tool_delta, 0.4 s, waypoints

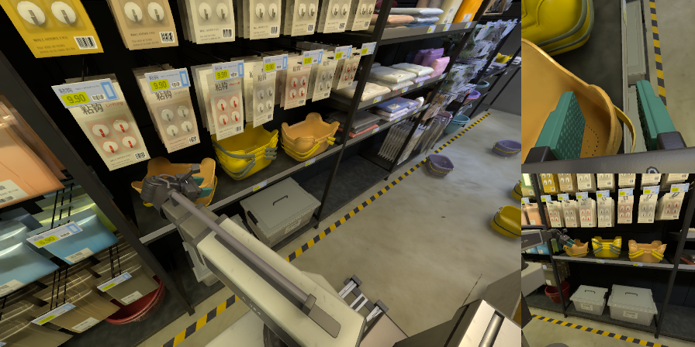R -217 520 527, 56 55 62, 65 19 -74, 50. Base. Head -34 41. Camera 1602, 0 65 76, 100 0 0

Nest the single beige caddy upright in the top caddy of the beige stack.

R488501507495490503500
